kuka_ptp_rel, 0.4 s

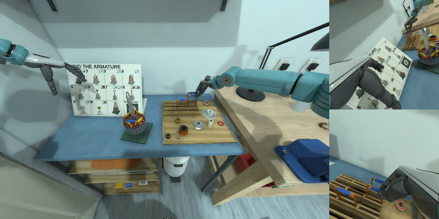R joints 109 53 -112 79 86 -33 55, 674 -319 926, 12 41 -91, 97 -26 1, 0, tips 15 37 125, 16 55 126, 6 43 74. L joints 103 33 -61 39 99 -84 -38, 666 290 1067, -5 -14 -99, -68 73 -7, 96, tips 15 12 123, 21 -106 124, 4 -106 125. Torso joints 242. Base. Head -12 42. Camera 177 -17 1303, 73 -15 -67, -21 -98 0

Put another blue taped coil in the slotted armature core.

R: PTP_REL {A1 0.69, A2 0.24, A3 0.36, A4 0.32, A5 0.28, A6 -0.94, A7 -0.22}
R: SET_thumb({thumb_x 1.1, thumb_y 7.6, thumb_z -3.2})
R: SET_index({index_x 2.0, index_y -7.8, index_z -3.3})
R: SET_middle({middle_x 0.0, middle_y 0.0, middle_z -3.1})
L: PTP_REL {A1 -0.02, A2 0.08, A3 0.01, A4 0.15, A5 0.01, A6 0.01, A7 0.07}
